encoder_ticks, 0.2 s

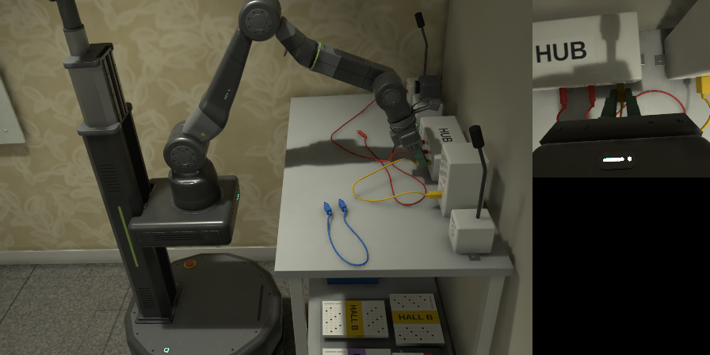R joints -1 41 73 -1 41 2, 706 -58 49, 41 -1 -91, -1 -100 0, 15. Torso joints 309. Base. Camera 451 -1299 843, -11 83 -55, 99 7 -9
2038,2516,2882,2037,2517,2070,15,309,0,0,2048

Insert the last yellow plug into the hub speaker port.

2039,2526,2864,2039,2517,2069,8,309,0,0,2048
